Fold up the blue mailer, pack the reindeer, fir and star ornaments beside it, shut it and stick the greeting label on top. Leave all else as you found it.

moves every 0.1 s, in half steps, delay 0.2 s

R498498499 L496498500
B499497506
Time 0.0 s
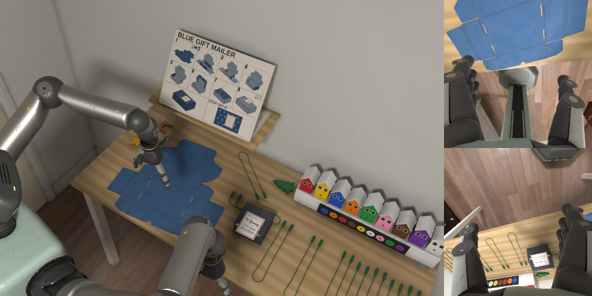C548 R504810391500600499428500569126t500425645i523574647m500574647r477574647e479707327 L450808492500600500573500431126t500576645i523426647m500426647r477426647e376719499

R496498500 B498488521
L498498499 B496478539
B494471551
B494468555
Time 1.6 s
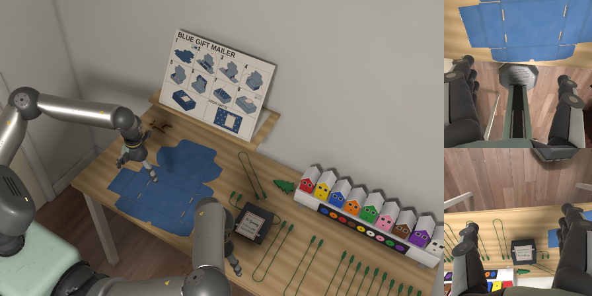C548 R510810408500600499415500552126t500425645i523574647m500574647r477574647e500707340 L436808495499600500586500448126t500576645i523426647m500426647r477426647e362719486

R499498497
R503498493
R507498490503502499500
R508498488504502500500
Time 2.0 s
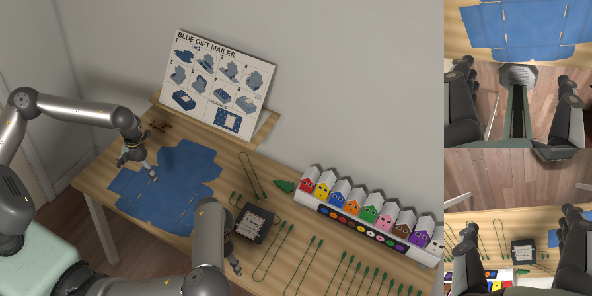C548 R510810408500600499415500552126t500425645i523574647m500574647r477574647e500707340 L435808495500600500586500448126t500576645i523426647m500426647r477426647e362719486

R509498485504502500500
R513498482506504501500
R515500478506504501500e501514470
R515504476508504502500e499516469
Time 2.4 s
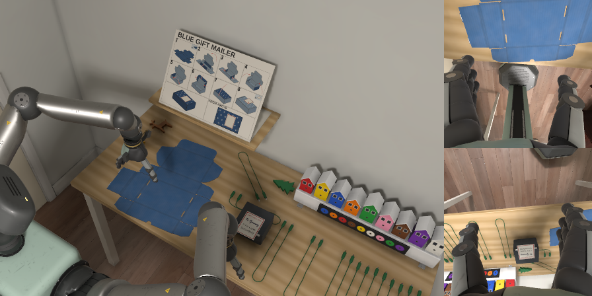C548 R512810405500600502416498554126t500425645i523574647m500574647r477574647e500709335 L435808495500600500586500448126t500576645i523426647m500426647r477426647e362719486

R513506477508502502500e501522465
R511510476509502504500
R509514476509502504500
R507518479509500504500
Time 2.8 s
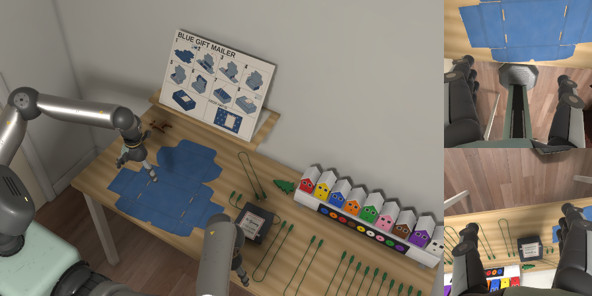C548 R516812400498600508417494555126t500425645i523574647m500574647r477574647e500714326 L435808495500600500586500448126t500576645i523426647m500426647r477426647e362719486

R501522483511498505500e507548461
R495526487513496506500e510558460
R490530493513494506500e511562467
R484534501512492508500e513564473
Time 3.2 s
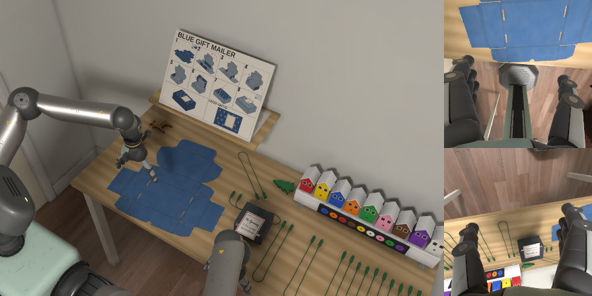C548 R517817396493598516417485554126t500425645i523574647m500574647r477574647e501723317 L435808495500600500586500448126t500576645i523426647m500426647r477426647e362719486

R478536510512490508500e515570483
R471538520514486509500e516572490
R463538527515482507500e517576497
R457536535513480506500e521576507
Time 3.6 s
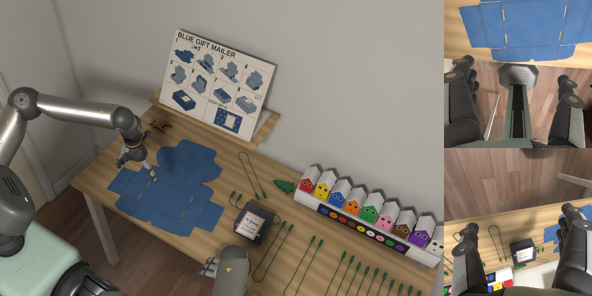C548 R514825398486596525415475547126t500425645i523574647m500574647r477574647e503737310 L435808495500600500586500448126t500576645i523426647m500426647r477426647e362719486

R452534542513476506500e523574517
R447530548514472504500e523574531
R443524555514470502500
R441522556513468500500e524558549 Le504504500
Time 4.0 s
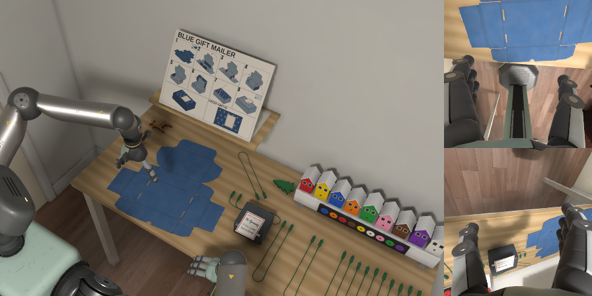C548 R504833406476592531410467529126t500425645i523574647m500574647r477574647e507752311 L435808495500600500586500448126t500576645i523426647m500426647r477426647e362719486

R439518555510466498500e526550558
R437510559511464494500e524544566
R438508557510462493500e522530567
R439506551509460491500e521520574
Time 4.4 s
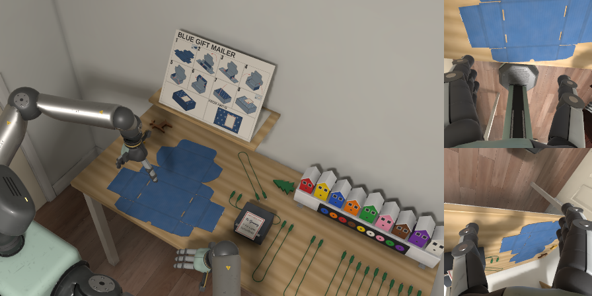C548 R492838419468589532406465502126t500425645i523574647m500574647r477574647e512765321 L435808495500600500586500448126t500576645i523426647m500426647r477426647e362719486

R447500548508462488500e517510572
R449500543508462488500e515502573
R455500536507462485500e513492577
R461498532505462480500e510482573
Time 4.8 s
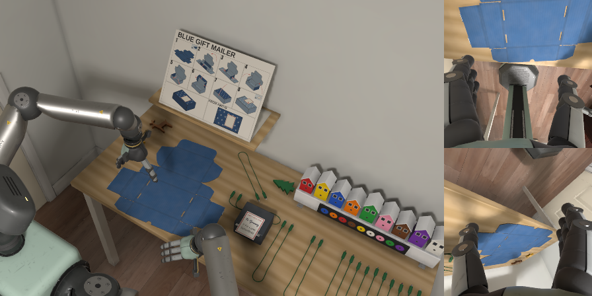C548 R479840430465589528408473472126t500425645i523574647m500574647r477574647e516769336 L435808495500600500586500448126t500576645i523426647m500426647r477426647e362719486

R468496527505464480500e507480571
R476494524503466479500e504470568
R482496520501468478500e502466567
R488494516501470478500e499466559
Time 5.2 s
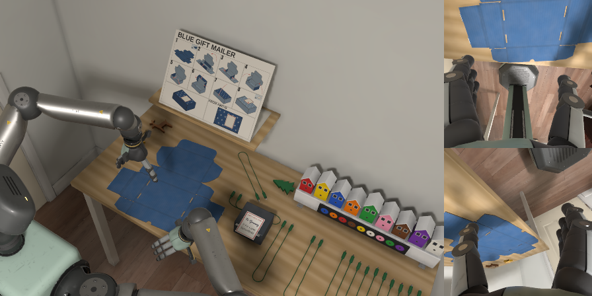C548 R472840437470593522417486446126t500425645i523574647m500574647r477574647e518766351 L435808495500600500586500448126t500576645i523426647m500426647r477426647e362719486

R492492512500472480500e499466550
R498492510500474480500e494462546
R503496508500478480500e491464542
R506492507499482482500e493468534
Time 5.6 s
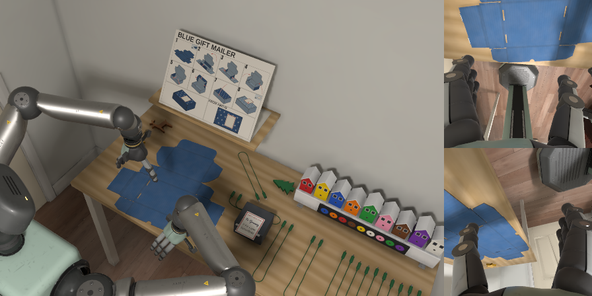C548 R471839441481597517430498428126t500425645i523574647m500574647r477574647e518758364 L435807495500600500586500448126t500576645i523426647m500426647r477426647e362719486

R506490505499484484500e493470530
R507494503499486484500e491472529
R507494503500488487500e492474523
R505494503501490489500e495482515
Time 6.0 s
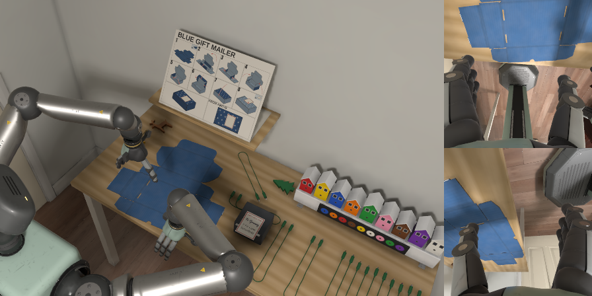C548 R473838442491599514441506419126t500425645i523574647m500574647r477574647e516751371 L435808495500600500586500448126t500576645i523426647m500426647r477426647e362719486

R504494502499494493500
R502496501498496495500
hold
R498498499
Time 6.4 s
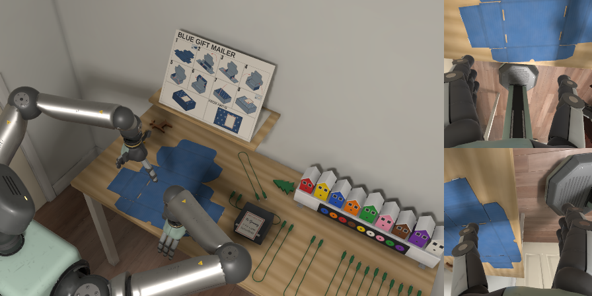C548 R475837443497599513447510416126t500425645i523574647m500574647r477574647e515747374 L435808495500600500586500448126t500576645i523426647m500426647r477426647e362719486

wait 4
R496496498
R495496497
hold
hold
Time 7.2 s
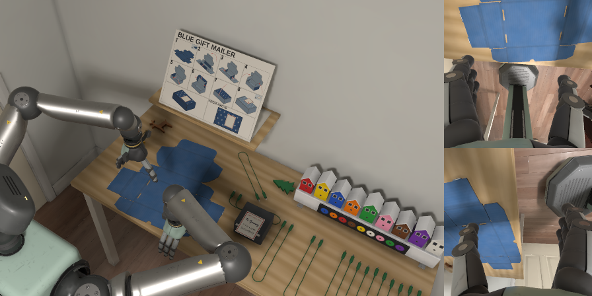C548 R475836443498599513448510415126t500425645i523574647m500574647r477574647e515746375 L435808495500600500586500448126t500576645i523426647m500426647r477426647e362719486

hold
R490500502503500499500t500503500i500497500m500497500r500497500 L498506504500476500500e507492490
R483504503t500507500i500493500m500493500r500493500e497498512 L499514511500450500500e510488487
R479506503503500497500t500510500i500490500m500490500r500490500 L500516515500436500500e511504496
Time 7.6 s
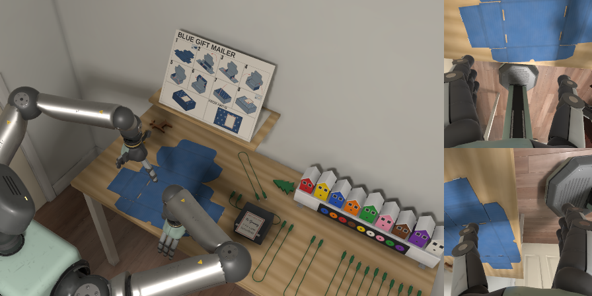C548 R474836443498599513448510415126t500425645i523574647m500574647r477574647e515746375 L435808495500600500586500448126t500576645i523426647m500426647r477426647e362719486

R475506506506500496500t500511500i500490500m500490500r500490500 L501518518500434500500e509522509
R471510506506500496500t500509499i500490499m500490499r500490499 L501520518501432498500e507530514
R468510507506500496500t500507500i500490500m500490500r500490500 L501520516501432498500e507520508
R466510506506502496500t500506500i500489500m500489500r500489500 L500520515498432499500e512516503
